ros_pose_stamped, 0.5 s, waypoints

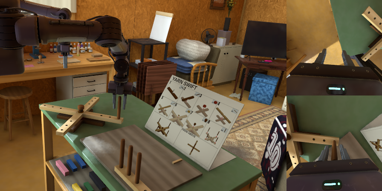R 547 -96 118, 0 -1 -100, 83 -56 0, 36. L 448 388 205, 0 0 -100, -30 -95 0, 52. Base. Camera -63 -1128 647, 55 76 -36, 83 -56 9
right_pose: {position: {x: 0.5473, y: -0.0959, z: 0.1184}, orientation: {x: 0.884, y: 0.467, z: -0.003, w: 0.002}}
right_gripper: {position: 0.0357}
left_pose: {position: {x: 0.4480, y: 0.3875, z: 0.2054}, orientation: {x: 0.988, y: -0.152, z: 0.000, w: 0.001}}
left_gripper: {position: 0.0522}
base: {forward: 0.0000, left: 0.0000, turn_left: 0.000}

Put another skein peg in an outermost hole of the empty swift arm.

right_pose: {position: {x: 0.5357, y: -0.1158, z: 0.2124}, orientation: {x: 0.884, y: 0.467, z: -0.002, w: 0.003}}
left_pose: {position: {x: 0.4481, y: 0.3876, z: 0.2053}, orientation: {x: 0.988, y: -0.152, z: 0.000, w: 0.000}}
